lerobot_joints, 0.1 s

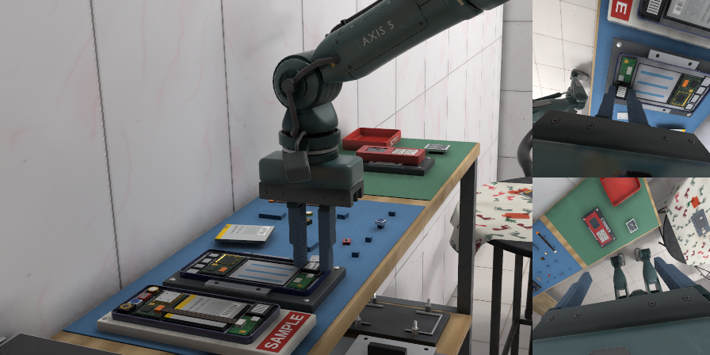R joints 125 7 -95 78 -56 97 -109, 415 30 282, 0 0 -100, 0 -100 0, 110. L joints 18 116 -48 102 111 -60 -82, 279 576 33, -1 1 -100, 96 28 0, 21. Torso joints 353. Camera -260 1240 382, 65 -71 -28, -75 -66 -4
{"right_j1.pos": 124.9, "right_j2.pos": 6.8, "right_j3.pos": -94.8, "right_j4.pos": 77.6, "right_j5.pos": -56.0, "right_j6.pos": 97.0, "right_j7.pos": -108.5, "right_grip.pos": 100, "left_j1.pos": 18.3, "left_j2.pos": 116.0, "left_j3.pos": -48.4, "left_j4.pos": 101.7, "left_j5.pos": 111.2, "left_j6.pos": -59.9, "left_j7.pos": -82.4, "left_grip.pos": 19, "t1.pos": 353.1}

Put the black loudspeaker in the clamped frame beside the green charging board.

{"right_j1.pos": 124.9, "right_j2.pos": 6.8, "right_j3.pos": -94.8, "right_j4.pos": 77.6, "right_j5.pos": -56.0, "right_j6.pos": 97.0, "right_j7.pos": -108.5, "right_grip.pos": 100, "left_j1.pos": 18.2, "left_j2.pos": 115.9, "left_j3.pos": -48.4, "left_j4.pos": 101.7, "left_j5.pos": 111.1, "left_j6.pos": -59.8, "left_j7.pos": -81.9, "left_grip.pos": 33, "t1.pos": 353.1}
